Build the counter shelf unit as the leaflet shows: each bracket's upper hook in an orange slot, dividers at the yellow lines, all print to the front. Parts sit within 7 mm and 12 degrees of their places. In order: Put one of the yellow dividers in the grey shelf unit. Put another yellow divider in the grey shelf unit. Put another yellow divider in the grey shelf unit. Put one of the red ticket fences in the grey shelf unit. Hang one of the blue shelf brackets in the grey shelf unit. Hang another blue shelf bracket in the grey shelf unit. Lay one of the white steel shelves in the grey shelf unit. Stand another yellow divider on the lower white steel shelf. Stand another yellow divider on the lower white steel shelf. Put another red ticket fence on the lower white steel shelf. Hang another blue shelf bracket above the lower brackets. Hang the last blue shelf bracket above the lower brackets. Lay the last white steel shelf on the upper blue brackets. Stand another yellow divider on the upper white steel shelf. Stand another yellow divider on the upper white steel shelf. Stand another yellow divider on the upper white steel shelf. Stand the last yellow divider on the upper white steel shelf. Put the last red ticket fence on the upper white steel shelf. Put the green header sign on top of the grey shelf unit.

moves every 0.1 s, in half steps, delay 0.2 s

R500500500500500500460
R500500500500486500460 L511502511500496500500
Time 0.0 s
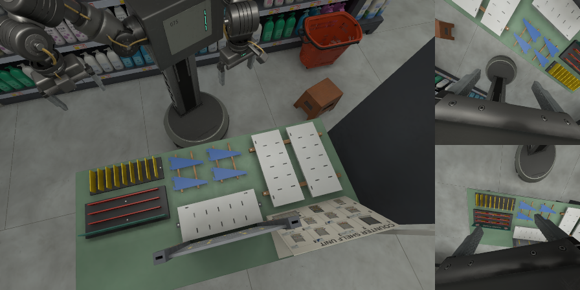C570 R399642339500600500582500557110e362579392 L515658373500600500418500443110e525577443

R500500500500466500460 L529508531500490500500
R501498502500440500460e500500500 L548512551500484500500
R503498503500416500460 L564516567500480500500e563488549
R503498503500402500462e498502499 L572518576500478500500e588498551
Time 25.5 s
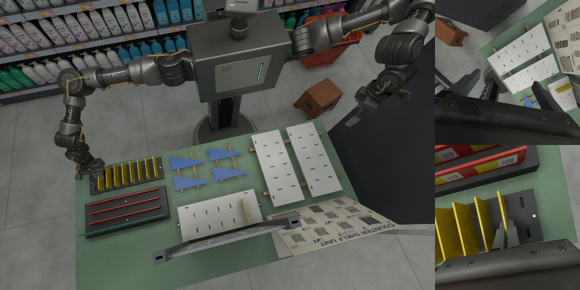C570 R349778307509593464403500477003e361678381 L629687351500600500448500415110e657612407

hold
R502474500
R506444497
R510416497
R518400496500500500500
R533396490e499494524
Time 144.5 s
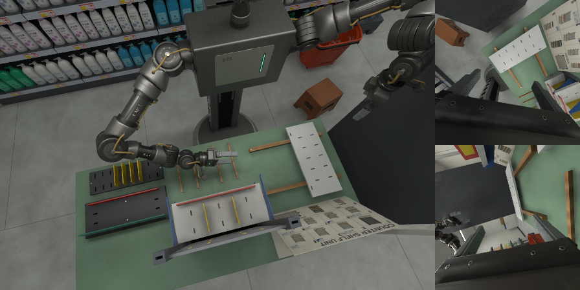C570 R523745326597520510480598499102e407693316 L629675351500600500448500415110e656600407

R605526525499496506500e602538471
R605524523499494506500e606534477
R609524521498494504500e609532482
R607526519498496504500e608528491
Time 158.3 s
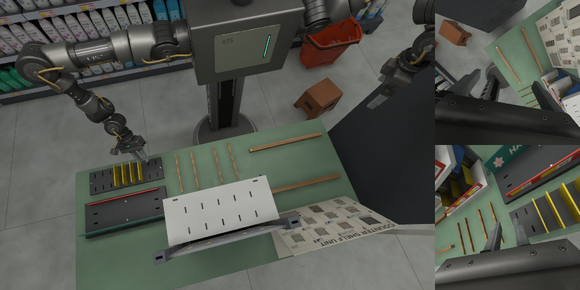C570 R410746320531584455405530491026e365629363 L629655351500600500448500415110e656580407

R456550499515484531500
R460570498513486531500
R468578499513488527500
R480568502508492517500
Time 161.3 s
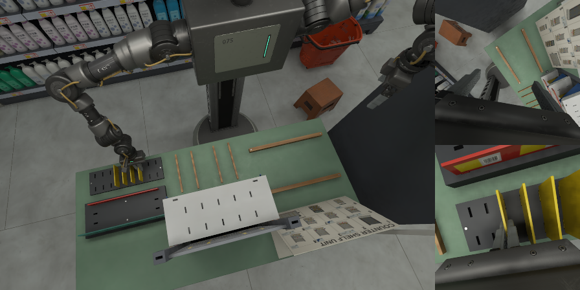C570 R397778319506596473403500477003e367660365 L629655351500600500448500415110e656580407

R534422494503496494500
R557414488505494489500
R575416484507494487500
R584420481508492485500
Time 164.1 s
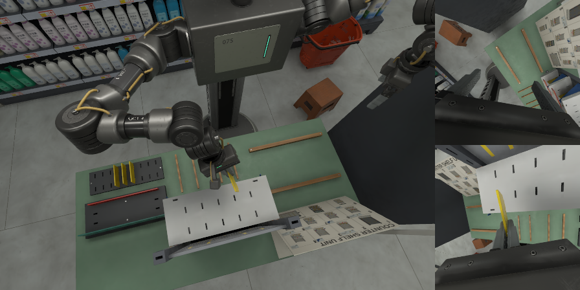C570 R514678286532593483409525468003e431611302 L629655351500600500448500415110e656580407

R567520433487512530500e658456507
R553542446488510523500e629502502
R529554469494506515500
R509548487
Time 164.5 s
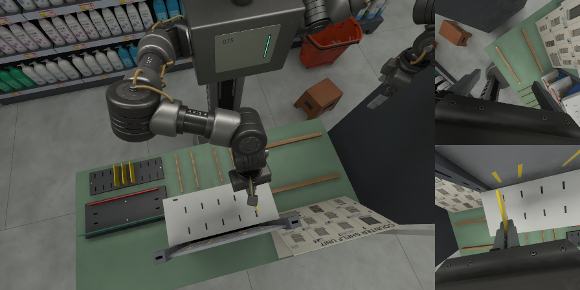C570 R528681272509596473403503476003e463600303 L630655351500600500448500415110e656580407

R498530498
R498512502
hold
hold
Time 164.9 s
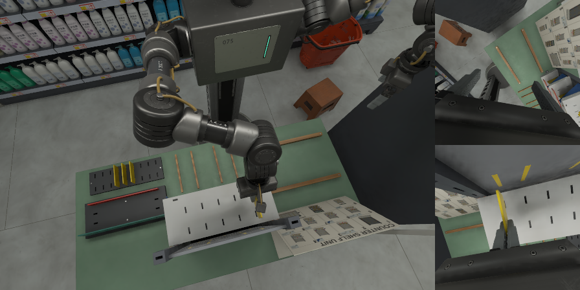C570 R529688270507596472403500476003e468604302 L629655351500600500448500415110e656580407

hold
hold
hold
R498500498
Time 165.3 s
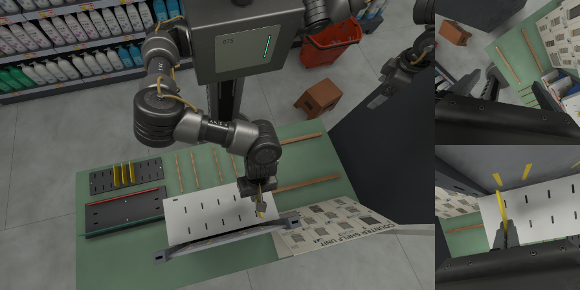C570 R530688270507596472403500476003e468604302 L630655351500600500448500415110e656580407

hold
hold
hold
R502520500498502500500
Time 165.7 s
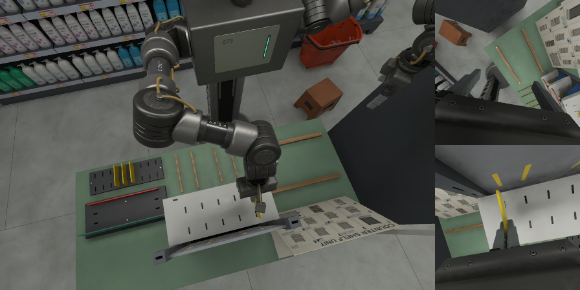C570 R529688270507596472403500476003e468604302 L629655351500600500448500415110e656580407

R502538498
R502546498
R502540498500500502500
R502530500
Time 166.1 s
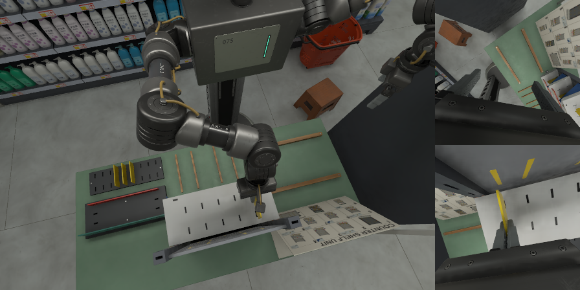C570 R530694270507596472403500477003e469608300 L629655351500600500448500415110e656580407

R502522502
R500512502
hold
hold
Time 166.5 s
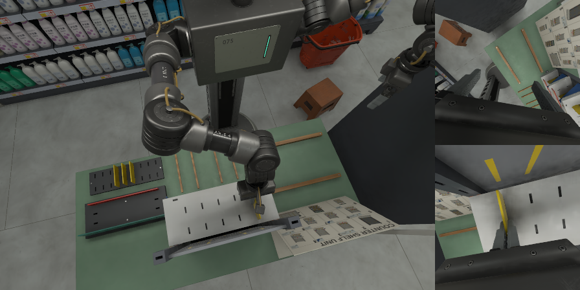C570 R530699270506596471403499477003e470611300 L629655351500600500448500415110e656580407

hold
R500502500500500500523
hold
hold
hold
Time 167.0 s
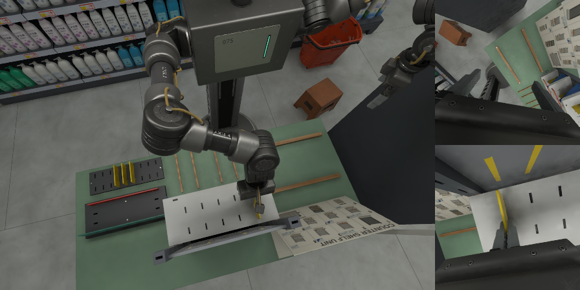C570 R530699270506596471403499477004e470611300 L629655351500600500448500415110e656580407

hold
hold
R498484500
R498458500
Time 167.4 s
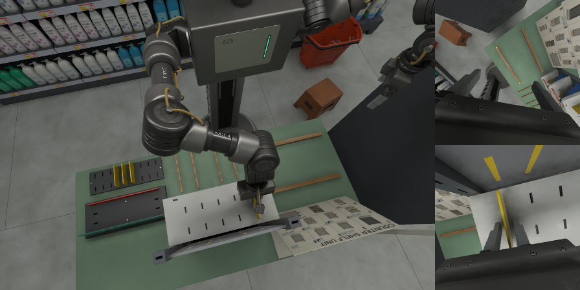C570 R530699270506596471403499477026e470611300 L629655351500600500448500415110e656580407

R494432501
R488416503e484440520
R467420512e469426525
R436442521e438436523
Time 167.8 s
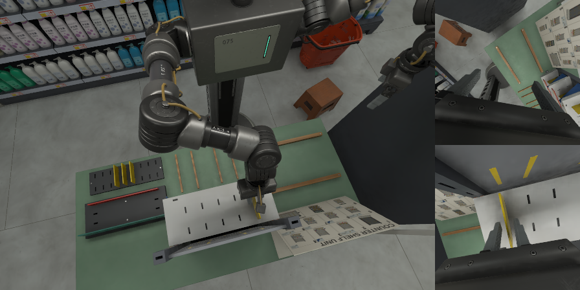C570 R529689270506596471403499477026e468603302 L629655351500600500448500415110e656580407

R408470528502500500500e411462514
R397492531
R393510532
R393522530
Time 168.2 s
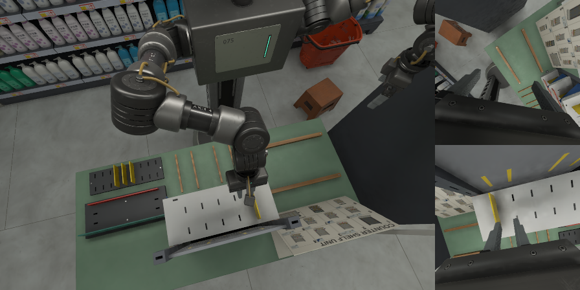C570 R515679274506596471403500477026e451594305 L630655351500600500448500415110e656580407

R395530531
R397536531
R399542531e405526518
R400548529
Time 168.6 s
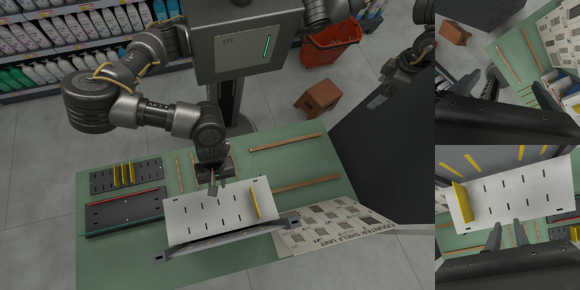C570 R493684281507596472403500477026e429598307 L629655351500600500448500415110e656580407

R404552526502500500500
R410558524
R412562523
R412566525
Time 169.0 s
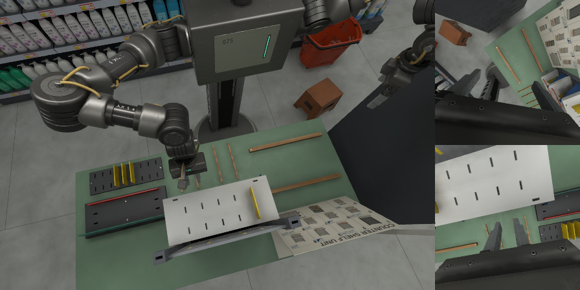C570 R473694287507596472403500477026e410607312 L629655351500600500448500415110e656580407

R414566525
R414566527
R413566529
R413566531
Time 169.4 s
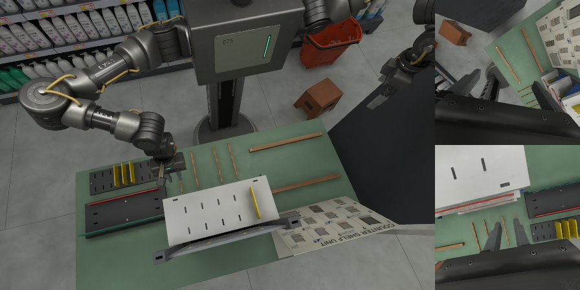C570 R455708292507596473403500477026e392620321 L629655351500600500448500415110e656580407

R413562531
R411560532e427564588
R411560534e434556596
R411560534
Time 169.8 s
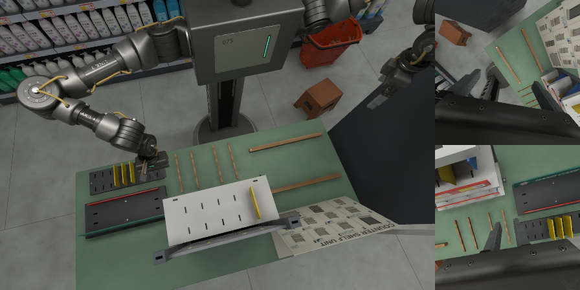C570 R436721298507596473403500477026e376633338 L629655351500600500448500415110e656580407

R413560533500500500500
R413560533
R413562533
R413564533e477508567
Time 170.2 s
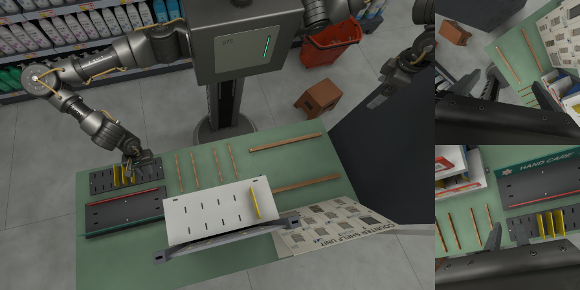C570 R418734305507596473403500477026e366641357 L629655351500600500448500415110e656580407

R417568533e487500546
R421570531e493496527
R427574528e497502508
R436578525500500500500e505508487
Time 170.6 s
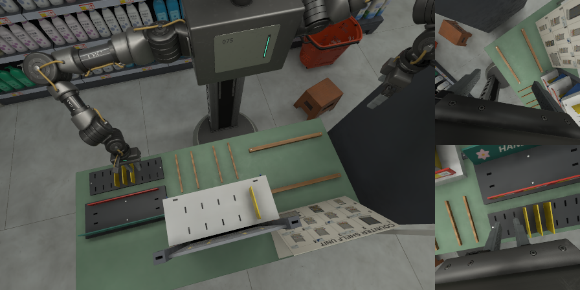C570 R400748312506596473403500477026e363642368 L629655351500600500448500415110e656580407

R452574519
R473556511
R488536505
hold
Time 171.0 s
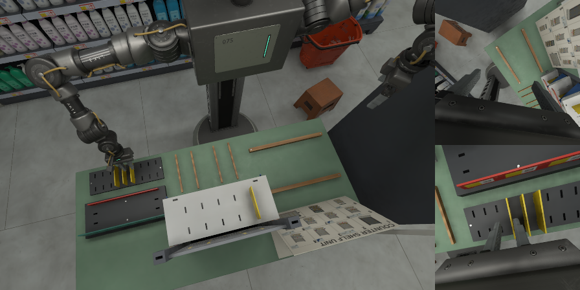C570 R388764316507596474403500477026e365644363 L629655351500600500448500415110e656580407

hold
hold
hold
R502526500
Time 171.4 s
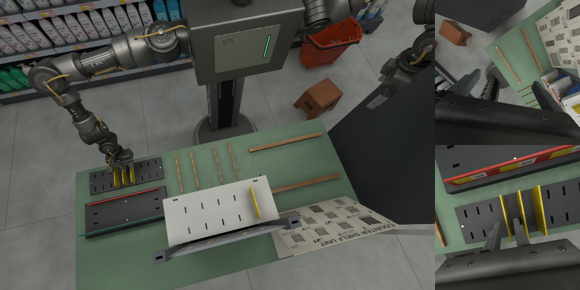C570 R387767317506596473403500477026e365645362 L629655351500600500448500415110e656580407

R502550498
R504558500e518538464
R504546498
R500528504
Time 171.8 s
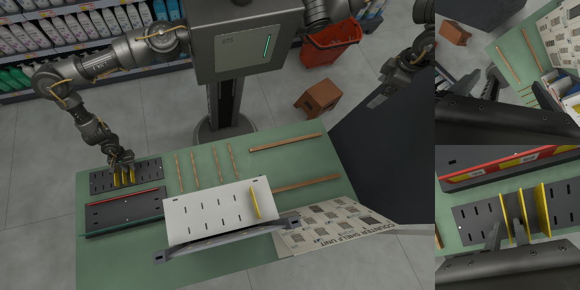C570 R387773317507596473403500477026e368650356 L629655351500600500448500415110e656580407

hold
R500500502498500500500
R502498500498500500474
hold
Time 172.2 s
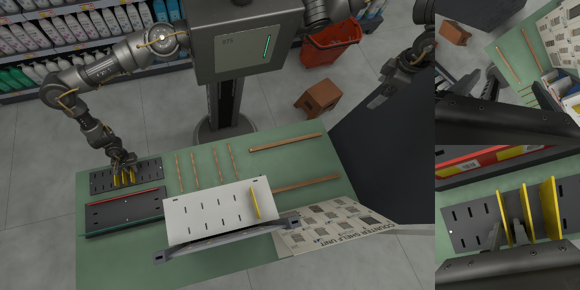C570 R388778317507596473403500477026e369653354 L629655351500600500448500415110e656580407

hold
hold
R500500500
hold
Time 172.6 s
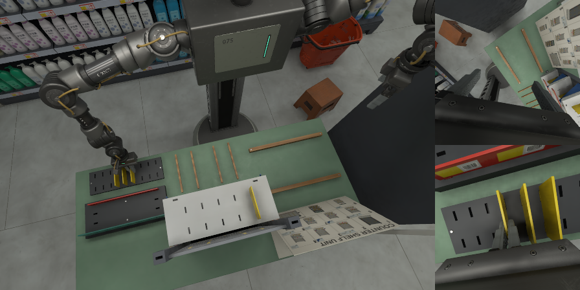C570 R388778317506596473403500477003e369652354 L629655351500600500448500415110e656580407

hold
hold
R502472500
R508442497
R525418491502498498500
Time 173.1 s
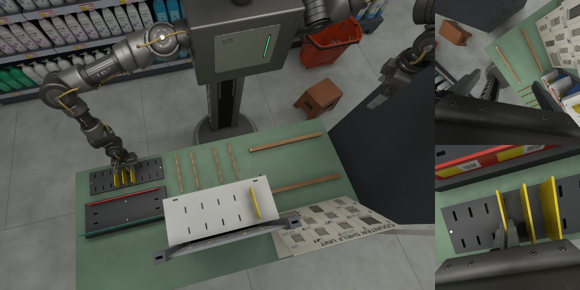C570 R388776316506596473403500477003e368651355 L629655351500600500448500415110e656580407

R547410485504498498500
R562410479506498497500
R572414474506498497500
R575418472508496495500
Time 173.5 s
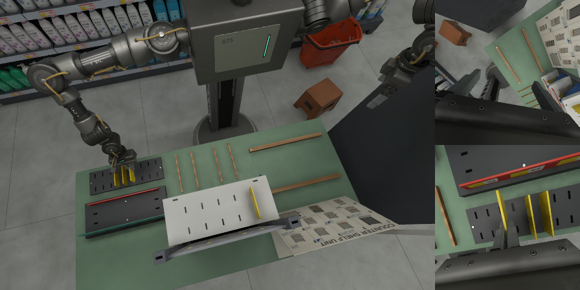C570 R396758314508596474403502476003e365643363 L629655351500600500448500415110e656580407

R578422474
R582422473506498495500
R582422475506498497500
R582420475508498497500
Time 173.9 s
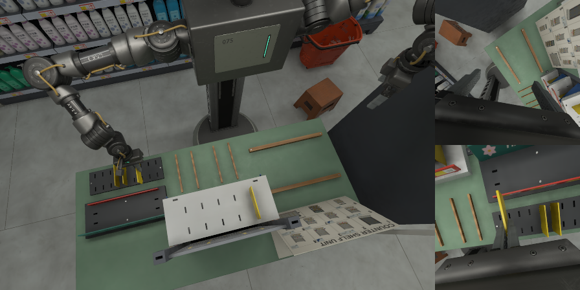C570 R412741308511597478404505474003e365642360 L629655351500600500448500415110e656580407

R582420477506496497500
R580420479506498497500
R580418481506498497500e533480428
R579418484e538472426
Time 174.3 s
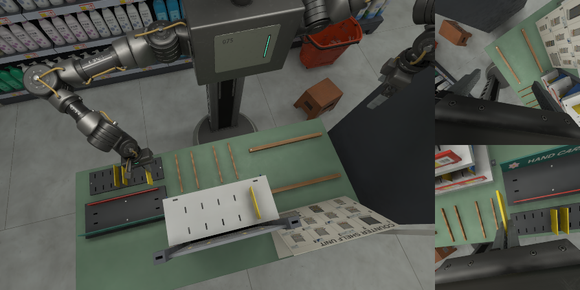C570 R429725304513597482404508473003e370641348 L629655351500600500448500415110e656580407

R579416484504498498500e543462429
R579418484e547442431
R579418484e553422434
R580416481e566410437
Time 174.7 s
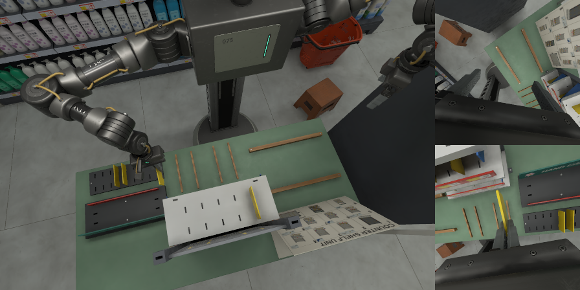C570 R445707300515598484405510472003e379633334 L629655351500600500448500415110e656580407

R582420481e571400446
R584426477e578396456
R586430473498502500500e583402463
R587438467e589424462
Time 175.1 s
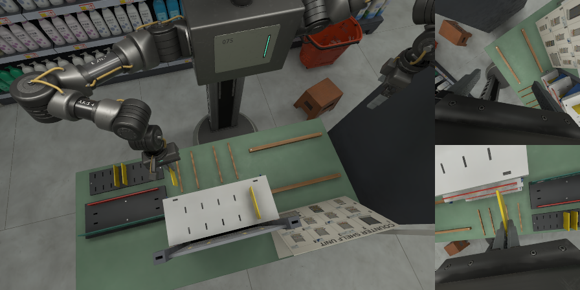C570 R462691296515598484405510472003e394612322 L629655351500600500448500415110e656580407

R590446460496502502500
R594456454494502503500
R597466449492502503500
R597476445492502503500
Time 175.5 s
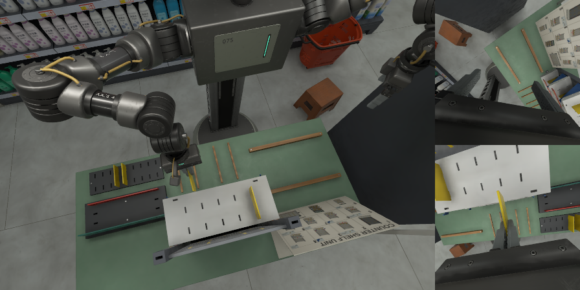C570 R481679288513597482404508473003e414599314 L629655351500600500448500415110e656580407

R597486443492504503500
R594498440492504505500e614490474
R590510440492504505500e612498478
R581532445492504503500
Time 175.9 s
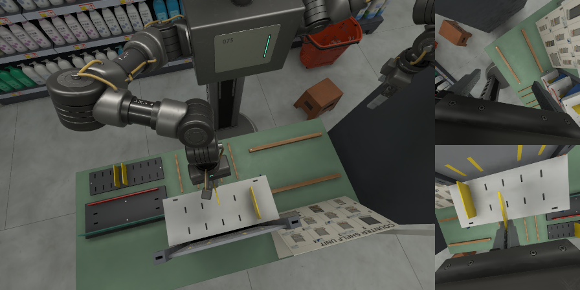C570 R501676276509597477403504475003e437595307 L629655351500600500448500415110e656580407

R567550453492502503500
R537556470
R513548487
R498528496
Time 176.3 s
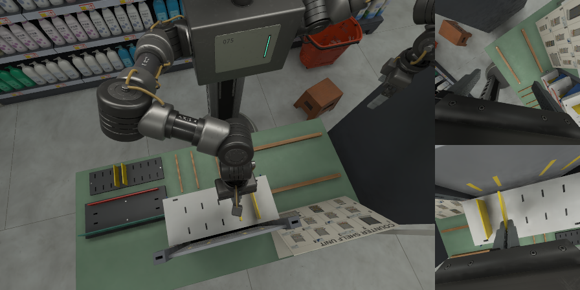C570 R515684267506596473403500477003e455600302 L630655351500600500448500415110e656580407

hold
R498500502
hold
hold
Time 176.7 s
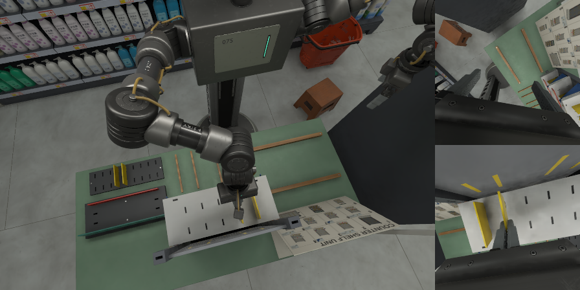C570 R515688266507596473403500477003e455603301 L629655351500600500448500415110e656580407

hold
R500516498494502499500
R502532498488502497500
R502540498488500497500
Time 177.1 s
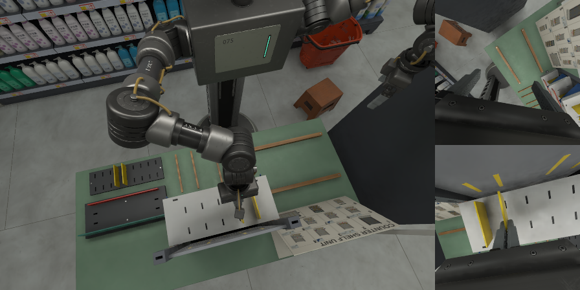C570 R515689266507596471403500477003e455603301 L629655351500600500448500415110e656580407

R502534498492500499500
R502528500
R502520500498500500500
R500510500
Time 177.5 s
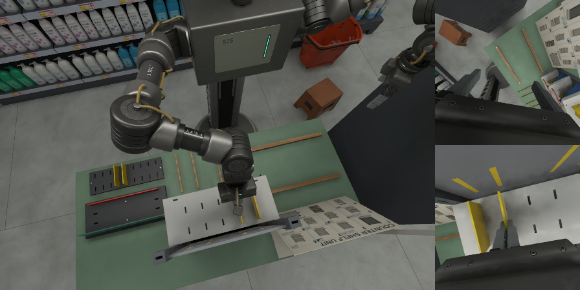C570 R516696266507593465403499478003e455608299 L629655351500600500448500415110e656580407

hold
hold
hold
R500506502502500500523
hold
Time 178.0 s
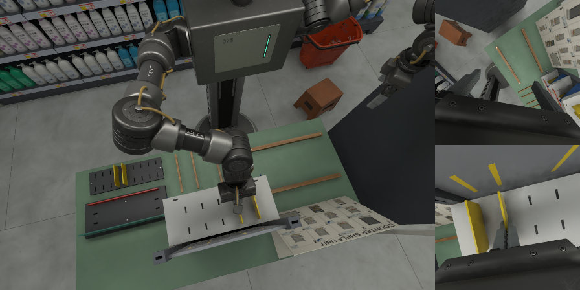C570 R516697266508593463403499478003e455609299 L629655351500600500448500415110e656580407

hold
hold
hold
hold
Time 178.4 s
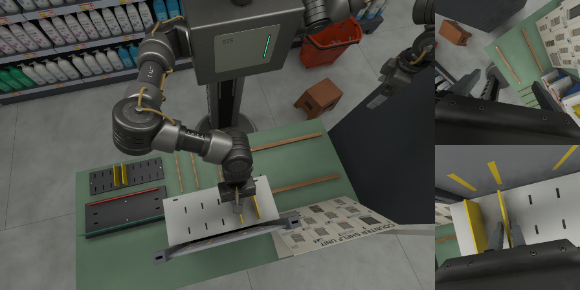C570 R516698266508593464403500478026e455609299 L629655351500600500448500415110e656580407

R498484500
R498458500
R496432500e492452517
R490416505e486440524
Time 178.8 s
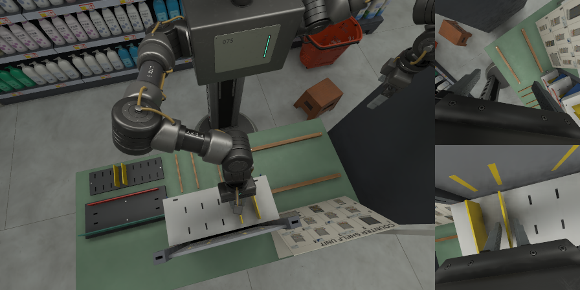C570 R516694266508593464403500478026e455607300 L629655351500600500448500415110e656580407

R469422513502500502500
R440440524
R415466531502500500500
R399488537504500500500
